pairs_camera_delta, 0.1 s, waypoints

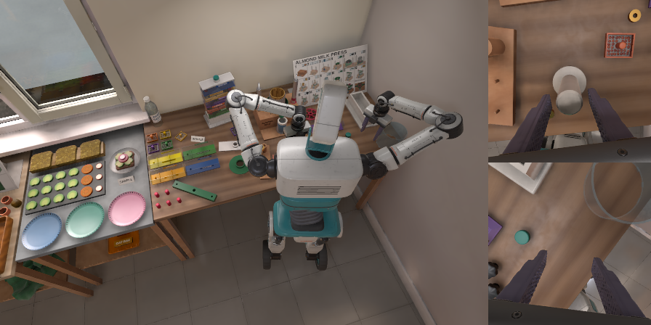R 673 -156 1560, 6 54 84, 64 63 -45, 70. L 269 -84 1550, 5 54 84, 96 -27 11, 57. Base. Camera 1391, -5 -54 -84

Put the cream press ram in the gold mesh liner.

R: position x=+0 y=+0 z=+0 rotation rx=+0.0 ry=+0.2 rz=-0.1 | L: position x=+1 y=+9 z=+11 rotation rx=+0.1 ry=+0.1 rz=+0.0 | base forward=+1 left=+0 turn_left=+0.0
